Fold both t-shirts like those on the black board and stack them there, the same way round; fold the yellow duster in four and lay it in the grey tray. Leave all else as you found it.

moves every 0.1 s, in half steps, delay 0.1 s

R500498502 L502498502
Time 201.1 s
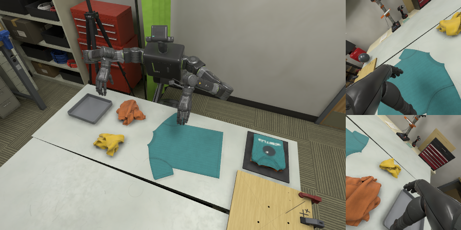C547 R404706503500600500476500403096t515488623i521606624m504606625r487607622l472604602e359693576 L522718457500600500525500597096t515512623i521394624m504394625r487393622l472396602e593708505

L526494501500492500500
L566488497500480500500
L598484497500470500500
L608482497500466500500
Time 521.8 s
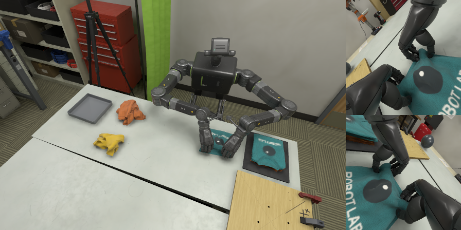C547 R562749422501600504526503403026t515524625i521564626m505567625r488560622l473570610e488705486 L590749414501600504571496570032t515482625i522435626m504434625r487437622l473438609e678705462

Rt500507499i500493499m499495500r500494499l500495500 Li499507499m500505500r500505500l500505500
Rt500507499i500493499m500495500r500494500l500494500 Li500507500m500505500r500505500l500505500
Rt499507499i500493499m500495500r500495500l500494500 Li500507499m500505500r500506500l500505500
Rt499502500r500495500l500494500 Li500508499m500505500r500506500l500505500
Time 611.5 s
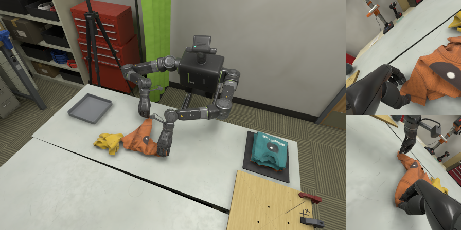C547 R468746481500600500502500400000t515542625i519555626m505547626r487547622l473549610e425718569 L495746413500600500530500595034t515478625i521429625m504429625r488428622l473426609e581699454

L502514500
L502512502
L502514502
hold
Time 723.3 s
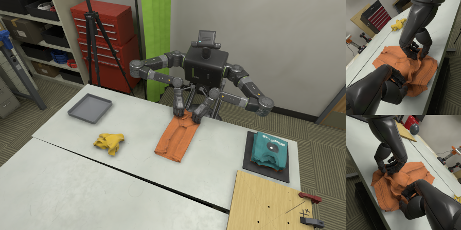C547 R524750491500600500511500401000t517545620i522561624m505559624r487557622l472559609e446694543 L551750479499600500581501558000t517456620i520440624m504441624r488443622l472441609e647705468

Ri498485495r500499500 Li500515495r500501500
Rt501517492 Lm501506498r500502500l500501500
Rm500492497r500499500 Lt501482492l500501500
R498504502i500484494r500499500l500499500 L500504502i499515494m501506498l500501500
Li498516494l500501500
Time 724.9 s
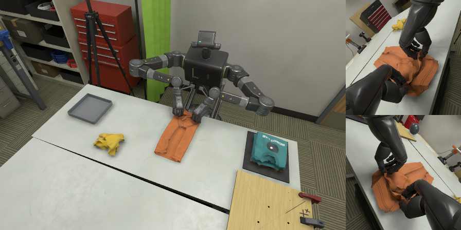C547 R523746488501600502511501401000t517545621i521561626m504558625r487554622l472556609e446692543 L550746476500600501581499558000t517455621i520441626m504445624r488448621l472446609e646703467

R494468490504500498500 L496468490
R495468488 L496466490502500498500l500501500
R494468490 L496468490502500498500t502479489
R494468490502500500500 L495468488504500498500
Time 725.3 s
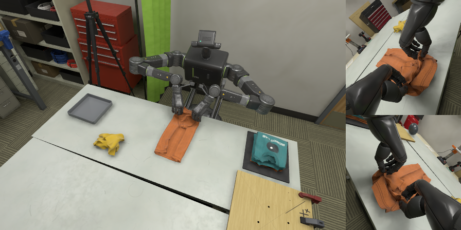C547 R522740486502600504510503401000t517545621i521561626m504558625r487554622l472555609e447688544 L549740474502600503581497558000t517455621i520440626m504445624r488448621l472446609e645700467

R493466486504500498500 L493468486504500498500i500519492
R491466480506500496500 L489466479506500498500
R489464473506500496500 L487464473506500496500
R489466473508500496500 L487464471508500496500i498519493r500501500e484478495
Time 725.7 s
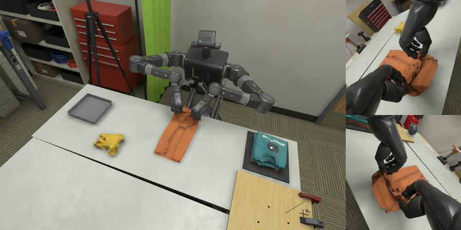C547 R520734483503600506510506401000t517545621i521561626m504558625r487554622l472555609e447685544 L548734471503600506581494558000t517454621i522441626m504446624r488448621l472447609e643697466

R489464473508500498500 L489464473506500496500
R489466473508500496500 L489466475506500498500
R491472480 L491472482506500498500i498519492m501506497
hold
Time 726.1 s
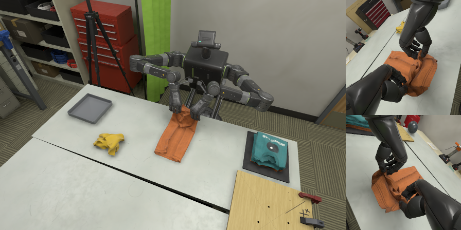C547 R518727478505599512511511401000t517545621i521561626m504558625r487554622l472555609e448683543 L545727466505599511581489558000t517454621i521441626m504446624r488449621l472447609e640692466

hold
hold
hold
hold
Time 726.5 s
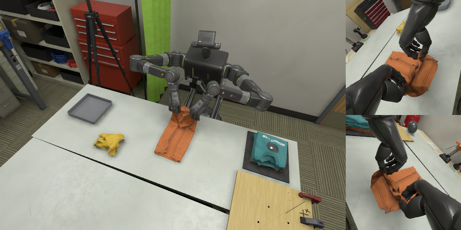C547 R517725477506599513511512401000t517545621i521561626m504558625r487554622l472555609e449682543 L545725464506599513581488557000t516454621i520441626m505446624r488449621l472447609e639692465

R493492486504500498500 L493492484502500498500
R486484467508500498500e511494487 L486484467506500496500
R480478457510500496500e515492483 L480478457508500496500
R480478457508500496500e517492481 L480478457510500496500
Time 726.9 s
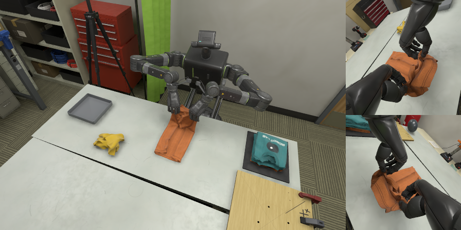C547 R516724473507598516511515402000t517545621i521561625m504558625r487554622l472555609e449682541 L543724460507599516581485557000t516454621i520441626m505446624r488449621l472447609e637692465

R482476457508500496500 L482476457508500496500
R484478461508500496500t502520490 L484478461508500496500
R489484473 L489484475
hold
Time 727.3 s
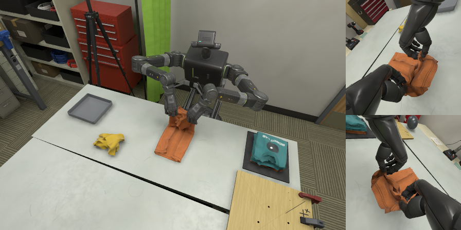C547 R512720465510597522512521403000t517544621i521561625m504558625r487554622l472555609e453681537 L539720452510597522580479556000t516454621i520441626m505446624r488449621l472447609e630690464

L500498502
Rr500499500
R500498502
B503500500
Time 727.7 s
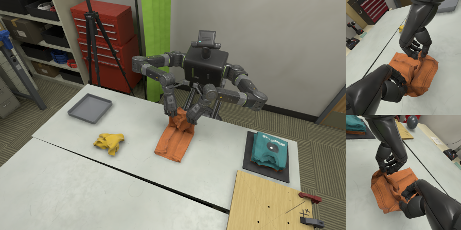C547 R512719464510597522512521403000t517544621i521561625m504558625r487553622l472555609e453681537 L539719452510597522580479556000t516454621i520441626m505446624r488449621l472447609e629690464

B513500500
B526500500
B534500500
B532500499
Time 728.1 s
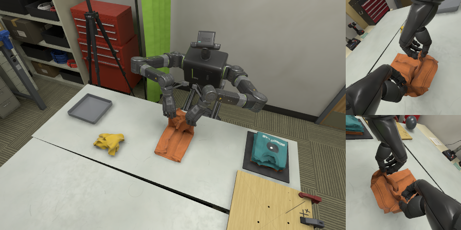C547 R509719458510597522511520403000t517544621i521561625m504558625r487553622l472555609e452681532 L537719446510597521580480556000t516454621i520441626m505446624r488449621l472447609e628690459

B521500499
hold
hold
hold
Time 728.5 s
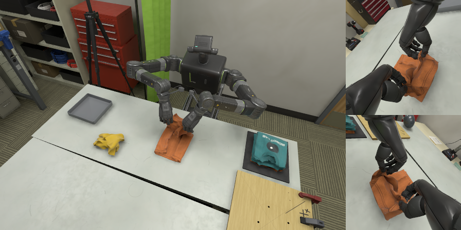C547 R506720451510597522511521403000t517544621i521561625m504558625r487553622l472555609e448680524 L533720439510597522580479556000t516454621i520441626m505446624r488449621l472447609e624689451

hold
hold
hold
hold
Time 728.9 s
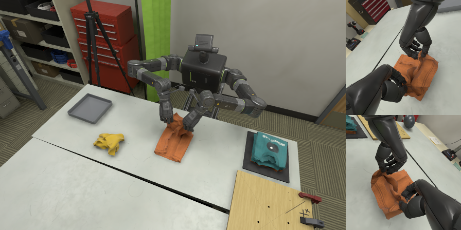C547 R506720451510597522511521403000t517544621i521561625m504558625r487553622l472555609e448681524 L534720439510597522580479556000t516454621i520441626m505446624r488449621l472447609e624690451

L502494504500500500500
hold
L500498502
hold
